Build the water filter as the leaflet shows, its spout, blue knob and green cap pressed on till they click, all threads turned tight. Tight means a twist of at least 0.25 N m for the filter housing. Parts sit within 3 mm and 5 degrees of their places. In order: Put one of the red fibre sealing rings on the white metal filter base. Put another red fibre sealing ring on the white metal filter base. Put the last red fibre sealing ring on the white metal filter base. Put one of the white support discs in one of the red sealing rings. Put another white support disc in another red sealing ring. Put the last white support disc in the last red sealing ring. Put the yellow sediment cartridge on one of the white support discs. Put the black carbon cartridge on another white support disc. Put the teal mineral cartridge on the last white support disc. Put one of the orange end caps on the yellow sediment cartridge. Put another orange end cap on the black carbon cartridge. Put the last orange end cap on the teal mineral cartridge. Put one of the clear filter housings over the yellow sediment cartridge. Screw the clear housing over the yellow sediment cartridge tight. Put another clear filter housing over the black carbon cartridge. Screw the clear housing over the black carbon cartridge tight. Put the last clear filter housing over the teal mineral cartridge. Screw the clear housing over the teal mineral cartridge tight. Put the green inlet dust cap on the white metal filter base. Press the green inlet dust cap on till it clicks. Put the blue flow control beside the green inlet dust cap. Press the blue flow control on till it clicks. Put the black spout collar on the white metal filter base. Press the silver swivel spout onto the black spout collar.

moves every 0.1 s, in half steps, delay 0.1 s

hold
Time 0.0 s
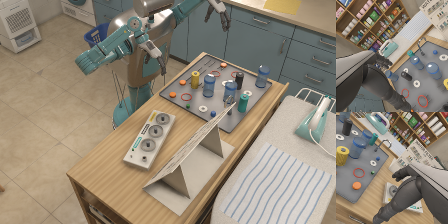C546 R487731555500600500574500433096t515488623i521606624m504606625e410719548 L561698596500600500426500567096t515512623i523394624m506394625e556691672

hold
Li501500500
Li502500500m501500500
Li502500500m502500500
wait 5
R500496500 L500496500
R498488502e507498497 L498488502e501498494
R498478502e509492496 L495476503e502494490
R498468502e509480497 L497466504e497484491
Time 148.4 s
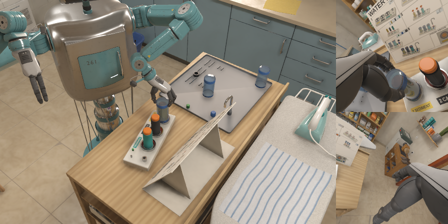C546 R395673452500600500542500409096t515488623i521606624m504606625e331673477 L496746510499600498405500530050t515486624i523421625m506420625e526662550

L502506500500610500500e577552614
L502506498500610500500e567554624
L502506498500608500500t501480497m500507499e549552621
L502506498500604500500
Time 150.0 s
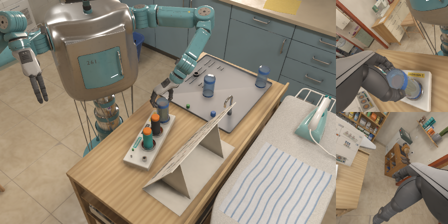C546 R395673452500600500542500409096t515488623i521606624m504606625e330673477 L496747510500600502596499529051t517486624i524420625m506420625e544683578

L500506498500610500500
L500506498500610500500
L500506500502610500500t498482497i499509499e454498416
L500506500500610498500e451488422
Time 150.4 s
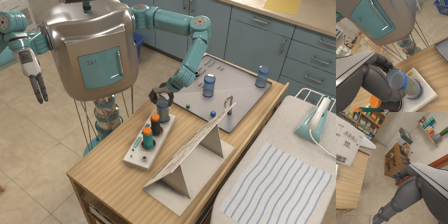C546 R395673452500600500542500409096t515488623i521606624m504606625e330673477 L496747510501600501588500453051t517486624i524420625m506420625e537686560

L500506500500610498500
L500506500500608500500e455490443
L500506500500608500500
L498504500500600498500e466474465
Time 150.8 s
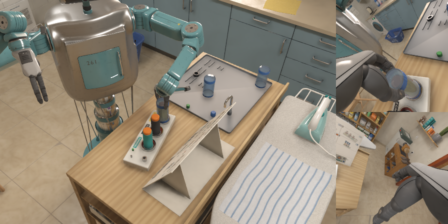C546 R395673452500600500542500409096t515488623i521606624m504606625e331673477 L496747510501600500530500405051t515486624i524420625m506420625e528683547

L498504500500564498500e476474477
hold
L500504500
hold
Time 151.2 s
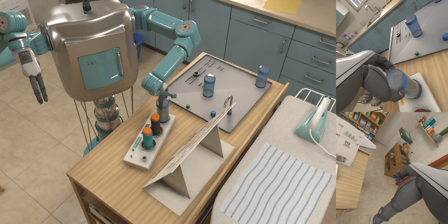C546 R395673452500600500542500409096t515488623i521606624m504606625e331673477 L496747510502600499484500401051t515486624i524420625m506420625e524679542

Lt499483498
L500502500500498500500t500492500i500504500m500504500
L500500500500496500500t500501500i500499500m500500501
L500498500500492502500m500499500
L500498500500488502500t500501500i500498500m500498500
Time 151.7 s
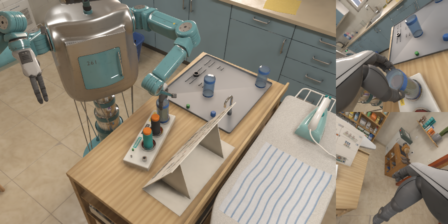C546 R395673452500600500542500409096t515488623i521606624m504606625e331673477 L496747510502600500485500401052t514487624i524420625m506419626e524679542

L500500498500462500500t501501500i500498500m500498499
L500500498500426500500t501503500i500497500m500497500e519506520
L500500500500404500500t501505500i500495500m500496500
L500502500500396500500t500504500m500497500e537506543
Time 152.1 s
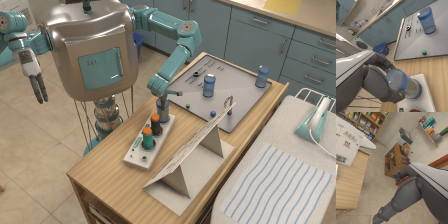C546 R395673452500600500542500409096t515488623i521606624m504606625e331673477 L496747510502600500514500401057t515489624i524417625m506416625e526680544

L500502500500394502500i500498500
L502500500500394502500e545498565
L502500502500396500500
L500500500500396500500
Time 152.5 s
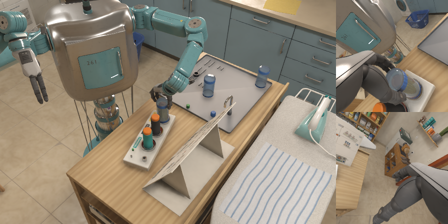C546 R396673452500600500542500409096t515488623i521606624m504606625e330673477 L496747510501600501579500438064t515493624i524414625m506414626e534681555

L500500500500394502500e539494588
L500500500500394502500
L500500502500396500500
Re500502500 L500502500500398500500e517482576
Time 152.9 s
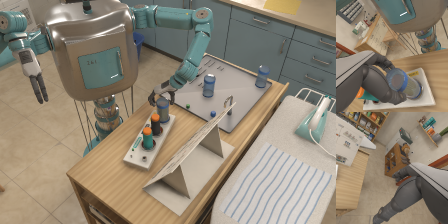C546 R396673452500600500542500409096t515488623i521606624m504606625e330673477 L496747510500600502599499510064t515493624i524414625m506414626e542680573

L500500500500406500500
L500500500500420502500
L498498500500430502500
L498500502500434502500e502498523
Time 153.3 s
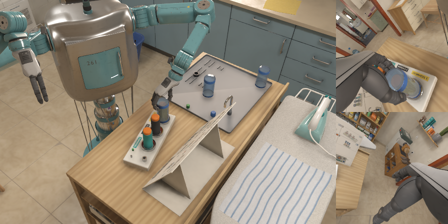C546 R395673452500600500542500409096t515488623i521606624m504606625e330673477 L496747510500600502572499570064t515493624i524414625m506414626e545675586

L498500500500434500500e507524519
L502502500500432500500
L502502498500428500500
L501500496500418500500
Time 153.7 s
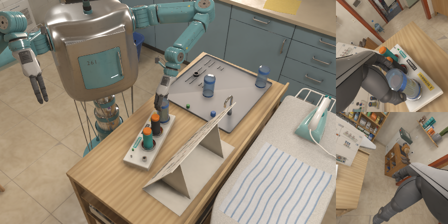C546 R396673452500600500542500409096t515488623i521606624m504606625e330673477 L496747511499600501532499595064t515493624i524414625m506413626e545678589

L501498496498406500500
L500498498498398500500e484500418
L500500498498396500500
L500502498500394500500
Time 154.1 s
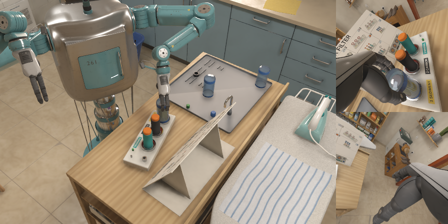C546 R396673452500600500542500409096t515488623i521606624m504606625e331673477 L496747511498600500468499595064t515493624i524414625m506413626e544679579

L500502500500392500500e455504388
L500502500502394498500
L498500500502402498500e445492411
L498502502502436498500
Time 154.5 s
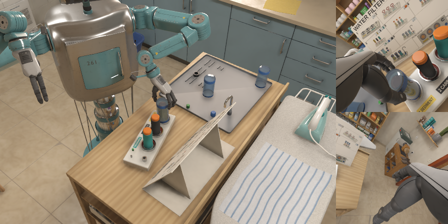C546 R396673452500600500542500409096t515488623i521606624m504606625e331673477 L496747510499600498411500546064t515493624i524414625m506413626e536681557

L500500500500474498500
Le495494495
hold
hold
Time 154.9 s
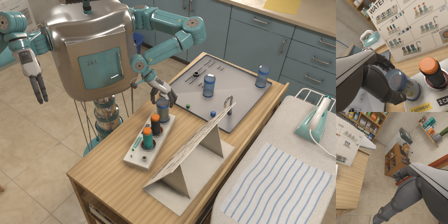C546 R396673452500600500542500409096t515488623i521606624m504606625e330673477 L496748510500600498402500519064t515493624i524414625m506413626e531679550

hold
L500500500
Lt500497500i500503500m500503500
L500500500500504500500t500491500i500509500m500508500
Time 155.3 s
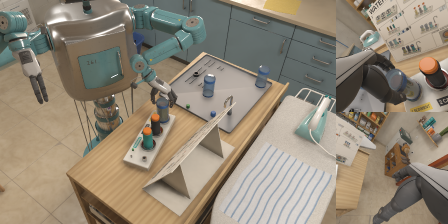C546 R396673452500600500542500409096t515488623i521606624m504606625e330672477 L496748510500600498402500519064t515493624i524414625m506414626e531678550

L500502500500506500500t500498500i500504500m500505500
L500502500500510500500t500495500i500502500
L500502500500518500500t501489499i499502500m500502499
L502500500500550500500t501483498i499506499m500506498
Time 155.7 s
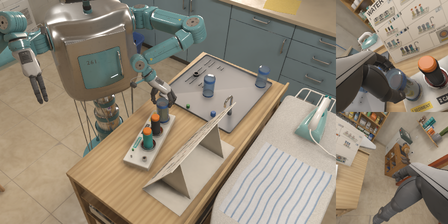C546 R395673452500600500542500409096t515488623i521606624m504606625e330672477 L496748510500600498403500525054t515488624i524419625m506419626e531678551

L502500500500584500500t500484498e542484569
L504500501500604500500t500482497i500509499m500509498
L502500500500608500500
L502500500500608500500m500508499e544502618
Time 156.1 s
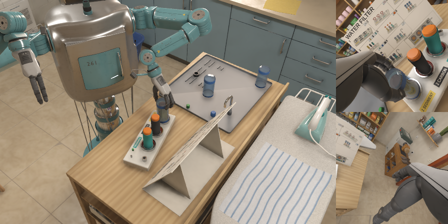C546 R395673452500600500542500409096t515488623i521606624m504606625e331673477 L496748510499600499434500575051t516486624i524421625m506420625e538677563

L502500500500606500500
L502500498500600500500e518494589
L502500498500594502500
L502500498500584502500
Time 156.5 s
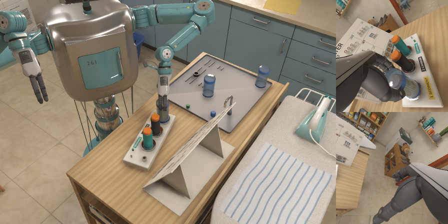C546 R395673452500600500542500409096t515488623i521606624m504606625e330673477 L496748511499600501502499600051t516486624i524420625m506420625e545677584

L502500498498572502500
L502500498498566500500
L503500496500564500500e503514494
L503500496500568500500t498483498e506540489
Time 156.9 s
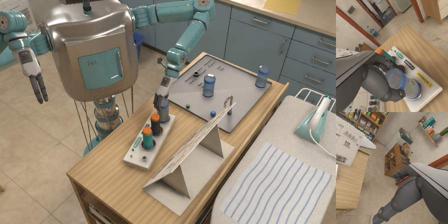C546 R395673452500600500542500409096t515488623i521606624m504606625e331673477 L496748511499600501551499586051t517486624i524420625m506420625e545674588

L503500496500572502500e503552482
L503498496500578502500
L503500496500592500500
L501500496500602500500
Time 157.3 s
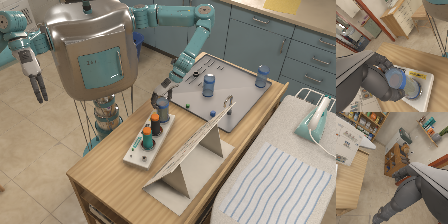C546 R396673452500600500542500409096t515488623i521606624m504606625e330673477 L496748511499600502588500547051t517486624i525420625m506420625e545683584

L501500496500606500500
L501500496500608500500e468508407
L498500498500608500500
L498498498500608500500e457500413
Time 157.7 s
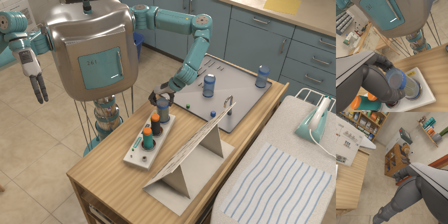C546 R396673452500600500542500409096t515488623i521606624m504606625e330673477 L496748511501600501596500473051t516486624i525420625m506420625e541686567

L498498498500608500500e452492416
L498498498500608500500e452484428
L498498498500608498500
L498498498500608498500e457488447
